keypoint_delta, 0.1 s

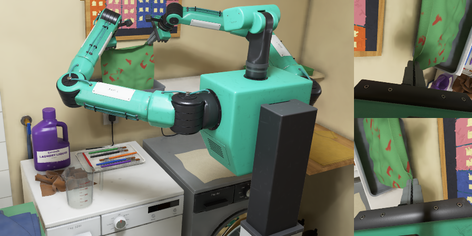R -102 409 1928, -50 69 53, -34 -72 61, 2. L -288 423 1829, -19 68 71, 32 72 -61, 2. Base. Camera 991, 2 38 93, 100 -5 0

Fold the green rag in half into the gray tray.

R497509506501502498498495503 L497509506498496504501502498 B500500500
